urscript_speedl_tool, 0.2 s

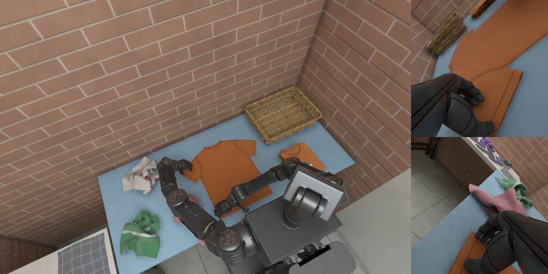R 4 1310 315, 0 100 0, -91 0 -42, 35, tips 13 16 104, 18 63 105, 3 63 105, -10 64 102, -23 66 92. L -211 1310 568, 0 100 0, -87 0 -50, 35, tips 13 -16 105, 18 -63 105, 3 -63 106, -10 -64 102, -23 -66 92. Base. Camera 1328, -6 85 52, 100 7 0

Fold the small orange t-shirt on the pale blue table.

speedl(in_tool([0.003, -0.003, 0.004, 0.00, 0.00, 0.00]), a=5) # right
rq_move(144) # right
set_thumb([0.000, 0.000, 0.000]) # right
set_index([0.000, 0.000, 0.000]) # right
set_middle([0.000, 0.000, 0.000]) # right
set_ring([0.000, 0.000, 0.000]) # right
set_little([0.000, 0.000, 0.000]) # right
speedl(in_tool([0.000, 0.000, 0.000, 0.00, 0.00, 0.00]), a=5) # left
rq_move(145) # left
set_thumb([0.000, 0.000, 0.000]) # left
set_index([0.000, 0.000, 0.000]) # left
set_middle([0.000, 0.000, 0.000]) # left
set_ring([0.000, 0.000, 0.000]) # left
set_little([0.000, 0.000, 0.000]) # left
set_base([0.000, 0.000, 0.00])
